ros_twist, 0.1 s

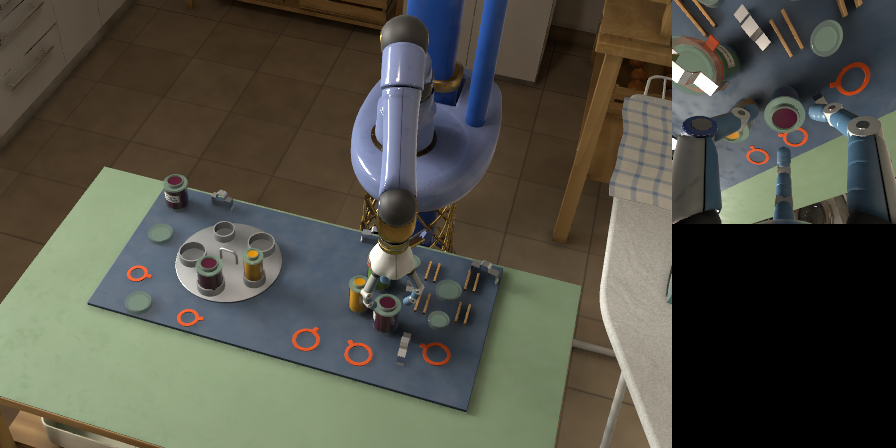R 538 98 112, 0 1 -100, 90 44 0, 65, tips 0 -41 147, 35 20 146, -35 20 146. Base. Camera 1719 328 1537, -67 -20 -72, -31 95 3

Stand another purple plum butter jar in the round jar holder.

twist: {linear: {x: 0.011, y: 0.002, z: -0.073}, angular: {x: 0.00, y: 0.00, z: 0.00}}
gripper: {position: 0.065}
thumb: {thumb_x: 0.000, thumb_y: 0.000, thumb_z: 0.000}
index: {index_x: 0.000, index_y: 0.000, index_z: 0.000}
middle: {middle_x: 0.000, middle_y: 0.000, middle_z: 0.000}
cmd_vel: {linear: {x: 0.000, y: 0.000}, angular: {z: 0.00}}
